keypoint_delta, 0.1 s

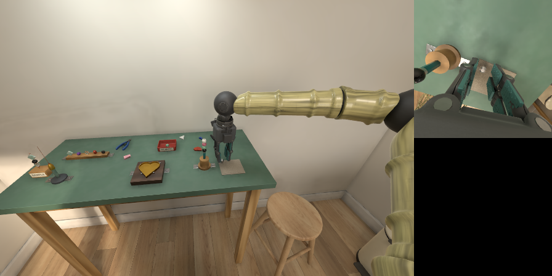R 68 420 539, 0 100 0, 98 0 22, 29. Camera 468, 0 53 85, 100 0 0

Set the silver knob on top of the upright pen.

R500514501
